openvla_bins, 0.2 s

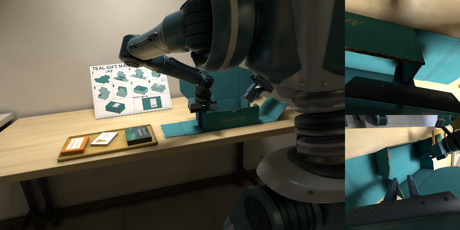R 344 -77 990, -62 77 14, -77 -56 -31, 25. L 126 30 982, 2 79 61, -98 14 -14, 3. Base. Camera 380, -8 -94 -33

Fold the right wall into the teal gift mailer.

123 138 130 132 138 98 131 128 128 128 128 128 128 3 128 128 128
